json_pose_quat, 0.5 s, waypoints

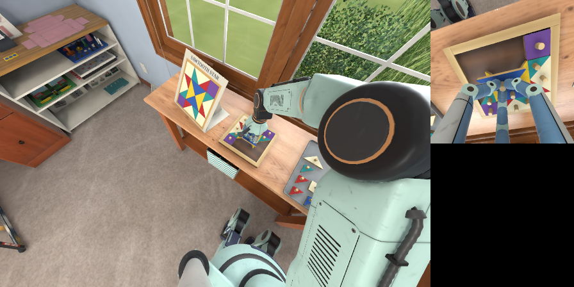R 407 312 75, 0 -1 -100, 71 70 -1, 7, tips 0 -11 146, 10 6 146, -10 6 146. Base. Camera 32 248 689, 35 27 -90, 60 -80 0
{"arm": {"position": [0.407, 0.312, 0.075], "rotation": [0.000, 0.385, 0.923, -0.005], "gripper": 0.007, "thumb": [0.000, -0.011, 0.146], "index": [0.010, 0.006, 0.146], "middle": [-0.010, 0.006, 0.146]}, "base": [0.000, 0.000, 0.000]}

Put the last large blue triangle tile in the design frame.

{"arm": {"position": [0.403, 0.323, 0.057], "rotation": [-0.002, 0.385, 0.923, -0.002], "gripper": 0.000, "thumb": [0.000, -0.004, 0.143], "index": [0.001, 0.000, 0.140], "middle": [0.000, 0.000, 0.141]}}
